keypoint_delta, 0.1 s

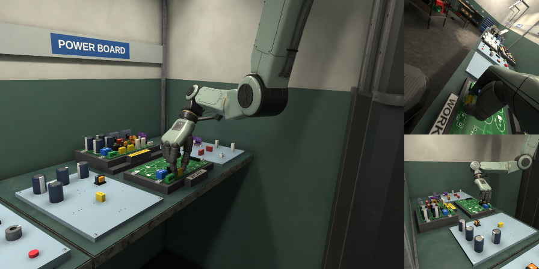R -64 329 835, 1 100 0, -58 0 -81, 9, tips 20 36 148, 21 75 150, 8 54 76, -13 51 67. Camera 370, 1 24 97, 100 -4 0

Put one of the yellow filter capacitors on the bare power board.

R500501500495499492506499508t502514496i502486496m500500500r500501500
